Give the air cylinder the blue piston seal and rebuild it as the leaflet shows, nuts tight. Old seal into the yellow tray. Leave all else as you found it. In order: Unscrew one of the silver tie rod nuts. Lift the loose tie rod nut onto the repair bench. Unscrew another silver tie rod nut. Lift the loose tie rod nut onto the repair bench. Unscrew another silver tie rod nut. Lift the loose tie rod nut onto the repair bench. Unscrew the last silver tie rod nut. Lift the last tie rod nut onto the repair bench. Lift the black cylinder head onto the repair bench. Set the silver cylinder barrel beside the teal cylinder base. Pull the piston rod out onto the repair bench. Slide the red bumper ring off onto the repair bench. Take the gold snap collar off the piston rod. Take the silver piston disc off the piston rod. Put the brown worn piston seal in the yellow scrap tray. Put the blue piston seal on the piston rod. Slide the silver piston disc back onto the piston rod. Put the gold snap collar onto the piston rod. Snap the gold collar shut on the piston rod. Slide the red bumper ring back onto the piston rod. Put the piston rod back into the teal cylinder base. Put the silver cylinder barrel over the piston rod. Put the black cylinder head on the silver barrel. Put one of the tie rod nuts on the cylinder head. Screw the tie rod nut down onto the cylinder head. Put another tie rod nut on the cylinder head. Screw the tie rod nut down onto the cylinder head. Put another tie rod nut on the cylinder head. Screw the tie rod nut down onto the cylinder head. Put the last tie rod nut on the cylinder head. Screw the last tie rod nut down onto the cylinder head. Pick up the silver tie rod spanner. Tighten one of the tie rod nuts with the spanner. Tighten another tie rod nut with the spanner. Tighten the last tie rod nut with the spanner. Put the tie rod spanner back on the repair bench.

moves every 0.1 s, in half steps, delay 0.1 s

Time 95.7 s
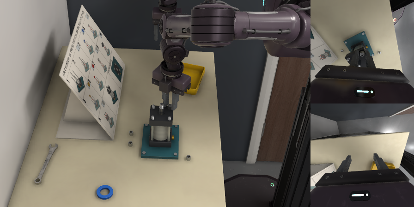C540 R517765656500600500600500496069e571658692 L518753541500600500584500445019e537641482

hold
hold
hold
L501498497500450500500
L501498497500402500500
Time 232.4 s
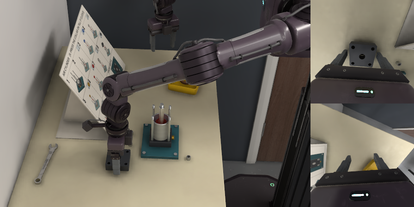C540 R514768646500600500592500538070e561656686 L477783511500600500504500600091e533669485

L502498499500500500460
L503498501500500500460
hold
L504498498500500500460
L504498498500500500460
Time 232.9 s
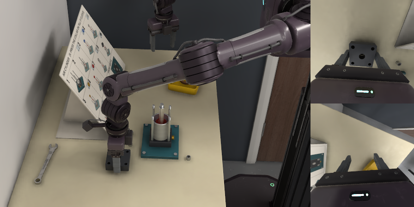C540 R513768646500600500592500538070e561656686 L477783511500600500504500600072e533669485

L504498498500500500490
L502498499500500500490
L502498499500500500490
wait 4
L504472498
L504442500
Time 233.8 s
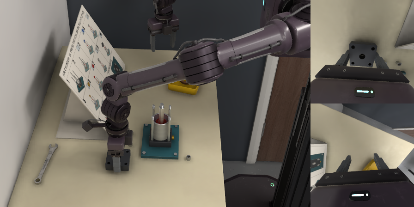C540 R514768646500600500592500538070e561656686 L478783511500600500505500600072e533669485

L506414503
L513398507
L519394510
L527398517
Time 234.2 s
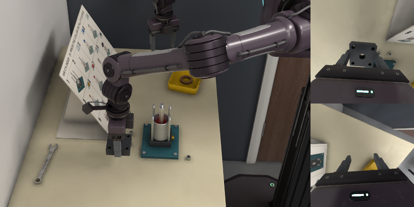C540 R514768646500600500592500538070e561656686 L479764512499600500504500600072e535659479

L538406525e515448485
L546412532
L560426541
L569440549
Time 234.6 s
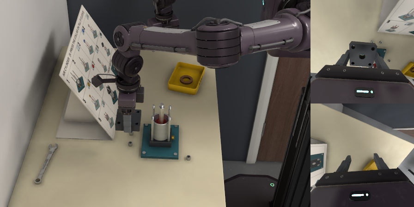C540 R514768646500600500592500538070e561656686 L487744518499600500504500600072e540648474

L579460555
L583476558
L576492553
L565506545
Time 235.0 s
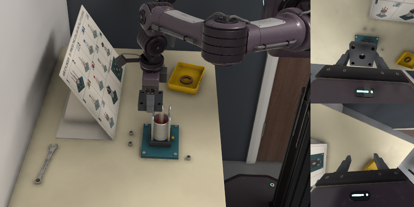C540 R514767646500600500592500538070e561656686 L504737530499600500504500600072e542644471

L539520527
L514526509e491506509
L504530500
L502530499
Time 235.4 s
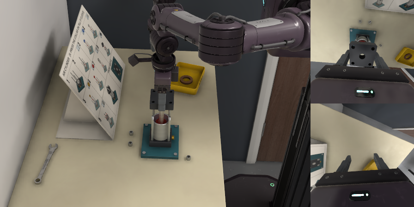C540 R514768646500600500592500538070e561656686 L511742535500600500504500600072e541646473

L504530498
L502528499
L502516499
hold
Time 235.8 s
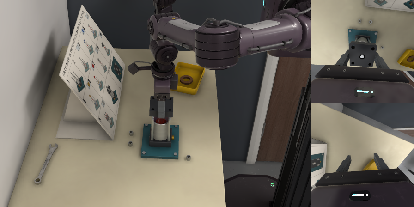C540 R514768646500600500592500538070e561656686 L511749535500600500504500600072e539649474

hold
L502502499
L502508499
L502516499
L504520498
